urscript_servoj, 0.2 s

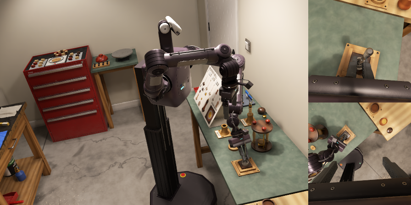R joints 154 31 -138 99 -77 49 141, 475 -229 452, 0 0 -100, 0 -100 0, 110. L joints 84 5 -121 85 -29 -23 -59, 512 -117 73, 41 -38 -83, -68 -73 0, 11. Torso joints 827. Base. Camera 831 -1342 1222, -49 71 -51, 86 48 -16
servoj([2.6842, 0.5348, -2.4153, 1.7261, -1.3433, 0.8584, 2.4529]) # right
rq_move(0) # right
servoj([1.4672, 0.0919, -2.1160, 1.4806, -0.5065, -0.4012, -1.0352]) # left
rq_move(229) # left
set_torso([0.827])
set_base([0.000, 0.000, 0.0000])

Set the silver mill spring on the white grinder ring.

servoj([1.4462, 0.0815, -2.1279, 1.4559, -0.4863, -0.4017, -1.0486]) # left
rq_move(255) # left
set_base([0.000, 0.000, 0.0001])
